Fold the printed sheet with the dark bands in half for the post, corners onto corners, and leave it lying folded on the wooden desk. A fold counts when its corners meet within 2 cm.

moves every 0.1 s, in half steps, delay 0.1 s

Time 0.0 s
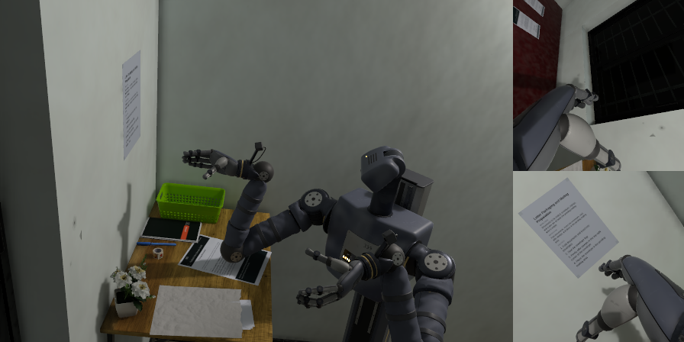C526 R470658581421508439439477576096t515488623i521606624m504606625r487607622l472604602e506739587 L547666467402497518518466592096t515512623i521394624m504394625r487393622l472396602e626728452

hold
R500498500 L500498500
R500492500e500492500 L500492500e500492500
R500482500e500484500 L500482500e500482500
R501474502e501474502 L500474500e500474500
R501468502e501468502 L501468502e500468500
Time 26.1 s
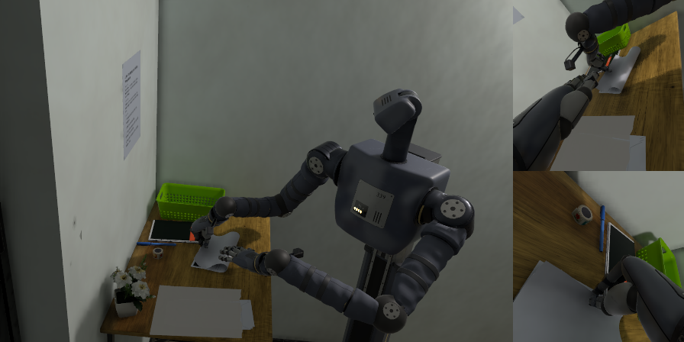C526 R478751607517597518407510534000t515538626i517551626m506543569r490541561l479540555e550723643 L516731539485597521557526422030t555396574i527357597m505347602r483355597l461380588e606701476

Re483532500 L502534499e500538497
R500500500e484528499 L500530500e500532500
Re489522498 L500526500e500528500
Re489518498 L500522500e500522500
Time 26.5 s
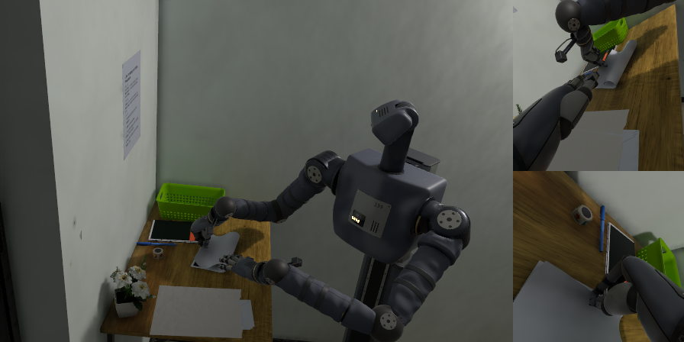C526 R478751607517597518407510534000t515538626i517551626m506543569r490541561l479540555e546730643 L516738539485597521557525422030t555396574i527357597m505347602r483355597l461380588e606709476

R500502500e492514499 L500518500e500518500
Re494510499 L500514500e500514500
L500508500
hold
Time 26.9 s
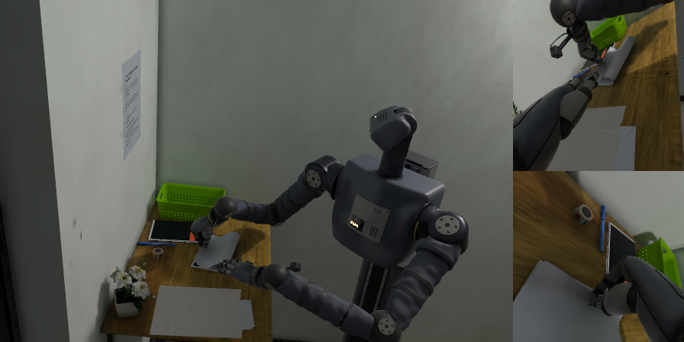C526 R478751607517597518407510534000t515538626i517551626m506543569r490541561l479540555e545733643 L516742539485597521557525422030t555396574i527357597m505347602r483355597l461380588e606713476

hold
hold
R504502499 L503508520
R506500498 L505516546499502498500
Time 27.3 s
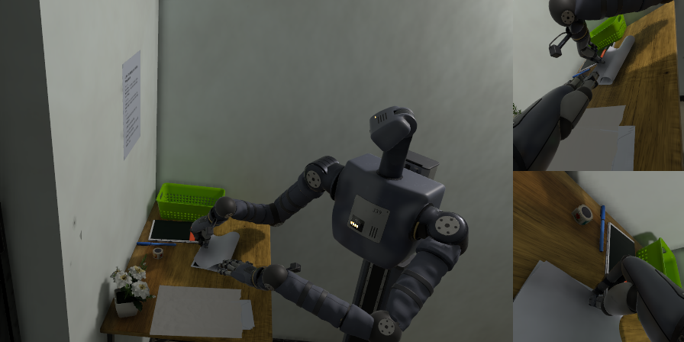C526 R478751607517597518407510534000t515538626i517551626m506543569r490541561l479540555e545733643 L516743539485597521557525422030t555396574i527357597m505347602r483355597l461379588e606713476

R509500498 L508524574
R507500500 L508528591496502498500
R509502498 L511526602e466492531
R509500498 L514522605497502500500e456468521
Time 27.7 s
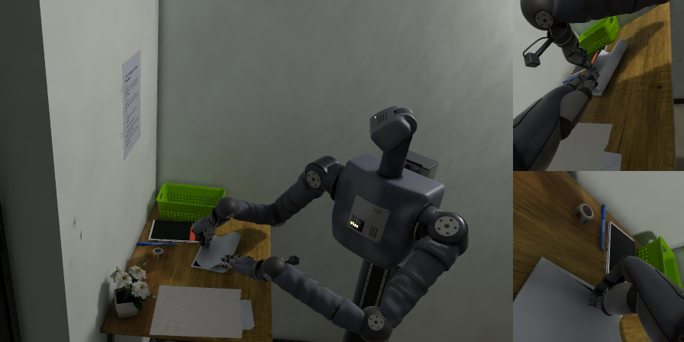C526 R480751606517597518407510534000t515538626i517551626m506543569r490541561l479540555e545734643 L517748556487597519556523420030t555396574i527357597m505347602r483355597l461379588e602716482

L517518602e458470527
L518514601e468494544
L520512603e476512558
L518510601
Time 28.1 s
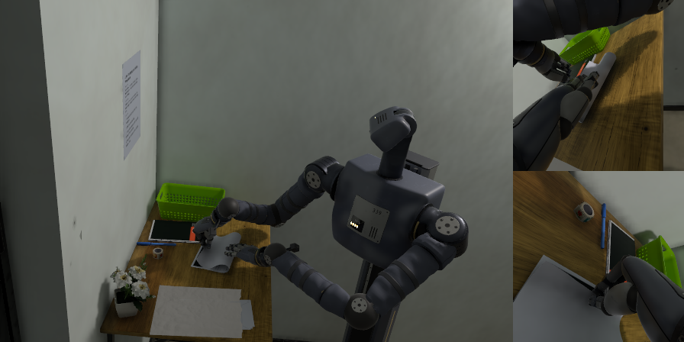C526 R481751606517597518407510534000t515538626i517551626m506543569r490541561l479540555e546734643 L521752578487598518556522420030t555396574i527357597m505347602r483355597l461379588e594711489

R500500500 L514508582
L510506557
L507502530
hold
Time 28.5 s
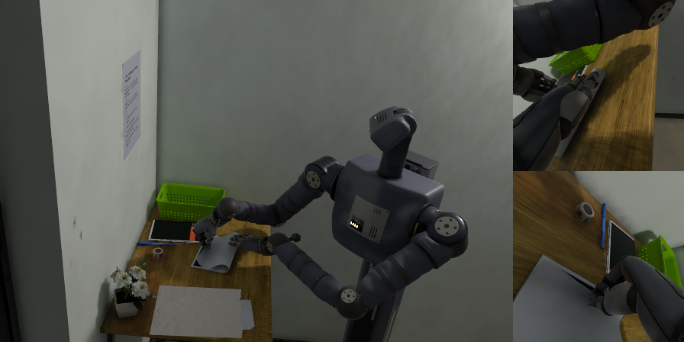C526 R481751606517597518407510534000t515538626i517551626m506543569r490541561l479540555e546734643 L523753594487598518556522420030t555396574i527357597m505347602r483355597l461379588e590714501

Ll500501500
hold
L500504500l499498497
L504516499l499496495
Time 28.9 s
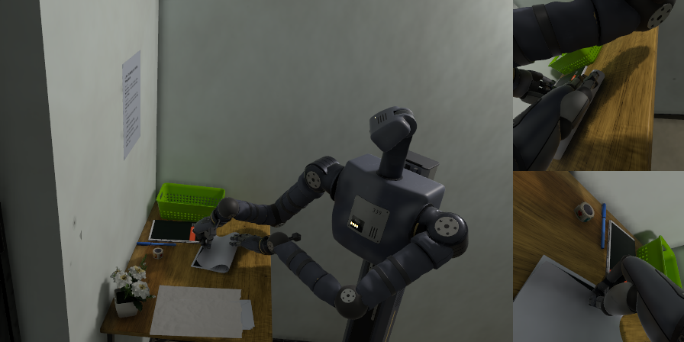C526 R481751606517597518407510534000t515538626i517551626m506543569r490541561l479540555e546734643 L524753594487597518555522420030t555396574i527357597m505347602r483355597l461382591e590714502

L509530498
L509536498
L506534498e515522506
L506532498e516522508
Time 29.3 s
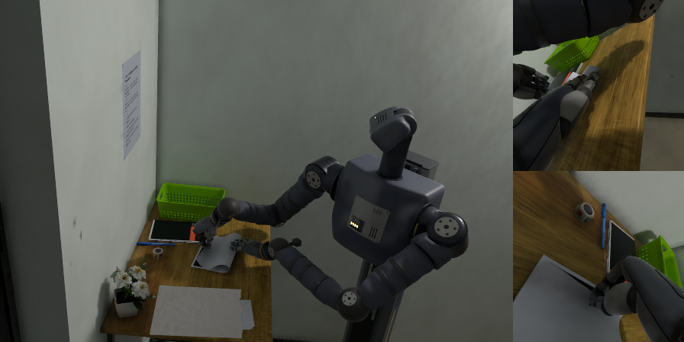C526 R481751606517597518407510534000t515538626i517551626m506543569r490541561l479540555e546734643 L525760594487597518556522420030t555396574i527357597m505346602r483355597l461380589e592717502

L506528498
L504518499
hold
hold
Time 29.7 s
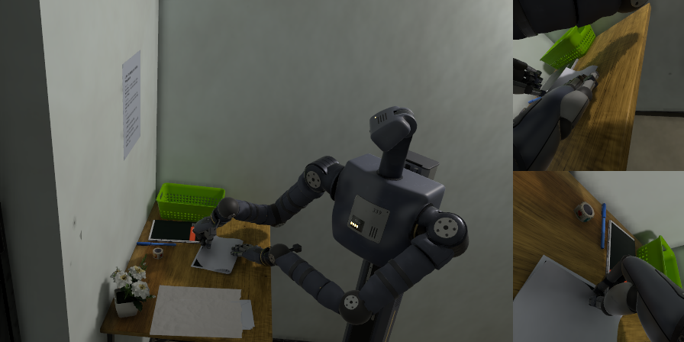C526 R481751606517597518407510534000t515538626i517551626m506543569r490541561l479540555e546734643 L526764594487597518555523420030t555396574i527357597m505346602r483355597l461380588e595720503

hold
L502516499e496496498
L502528499e497498500
L502522499
L502506499
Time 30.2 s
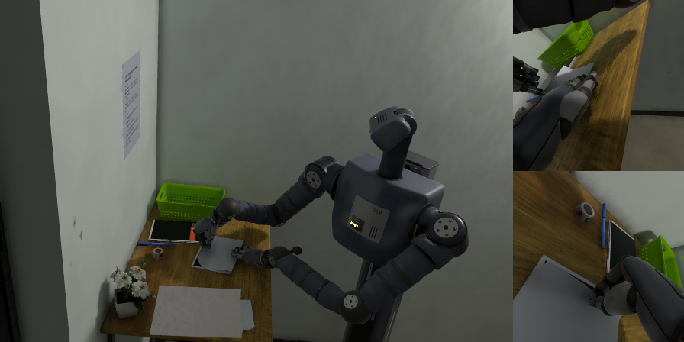C526 R481751606517597518407510534000t515538626i517551626m506543569r490541561l479540555e546734643 L526767594487597519555523420031t555396574i527357597m505345600r483355597l461379588e594720503

L502486499m499503504e501504502
L499468496r500501501e499498498
L494460479
L492464456m500501500
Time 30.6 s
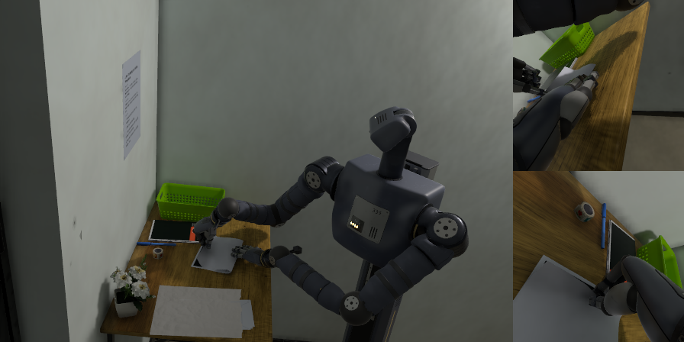C526 R481751606517597518407510534000t515538626i517551626m506543569r490541561l479540555e546734643 L526765593487597519556523420030t555396574i527356597m504347602r482355597l461379588e595720503

L487476430m500500499
L485490414
L484500409m500499499
L487510420
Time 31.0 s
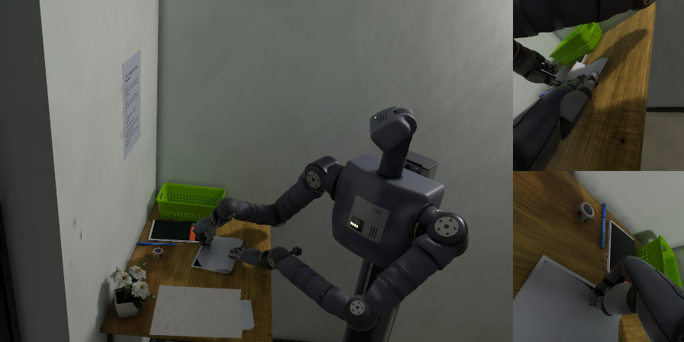C526 R481751606517597518407510534000t515538626i517551626m506543569r490541561l479540555e546734643 L524759580487597518556523420029t555396574i527356597m504347602r483356597l461379588e596717493

L492522446
L495532474
L498538491
L502536499
